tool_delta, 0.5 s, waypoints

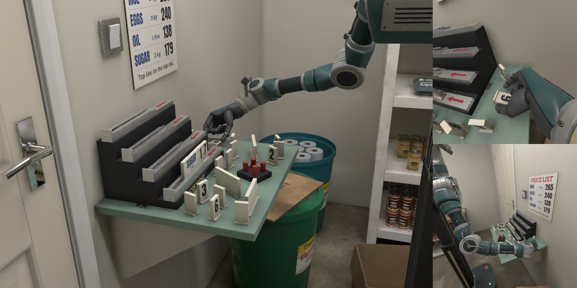R -23 500 1306, -28 67 -69, -93 1 38, 27, tips 15 18 125, 15 76 126, 6 43 74, -10 40 66, -21 39 59. Base. Camera 1331, -1 37 93, 100 4 0

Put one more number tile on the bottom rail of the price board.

R485500514t500500500i500500500m500500500r500500499l500500500 B500500500
